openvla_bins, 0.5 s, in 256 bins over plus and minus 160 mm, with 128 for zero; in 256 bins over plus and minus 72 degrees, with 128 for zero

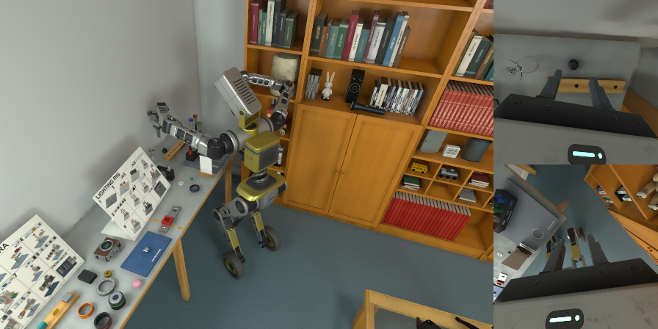R -24 -381 1953, -3 79 62, 82 -33 47, 42. L -567 -207 1969, -18 71 68, 49 -54 69, 52. Base. Camera 1227, 3 -78 -62

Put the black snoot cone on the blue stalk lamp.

128 128 128 128 128 128 98 125 171 163 128 121 122 120 128 128 128
